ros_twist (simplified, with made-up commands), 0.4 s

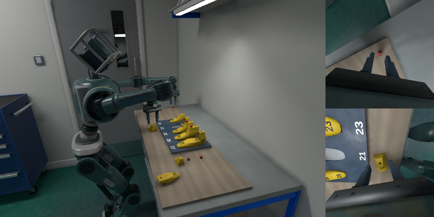R 343 -58 83, 0 1 -100, -99 -17 0, 50. L 631 303 55, 0 0 -100, 70 -71 0, 31. Base. Camera 69 -1115 579, 29 89 -35, 95 -32 -4

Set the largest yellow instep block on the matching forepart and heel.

right_twist: {linear: {x: -0.001, y: -0.003, z: -0.027}, angular: {x: 0.00, y: 0.00, z: 0.00}}
right_gripper: {position: 0.050}
left_twist: {linear: {x: 0.000, y: 0.000, z: 0.000}, angular: {x: 0.00, y: 0.00, z: 0.00}}
left_gripper: {position: 0.031}
cmd_vel: {linear: {x: 0.000, y: 0.000}, angular: {z: 0.000}}
